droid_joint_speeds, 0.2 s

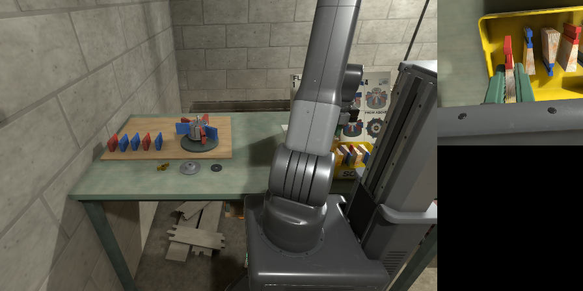R joints 114 32 103 0 45 -25, -162 -347 107, 0 0 -100, -100 -2 0, 11. Torso joints 466. Base. Camera 214 399 558, 4 -84 -54, -100 -3 -3

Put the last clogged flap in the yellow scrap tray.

[-0.01, 0.12, 0.07, 0.00, -0.18, 0.01, 1.00, 0.000, 0.000, 0.000, 0.00]
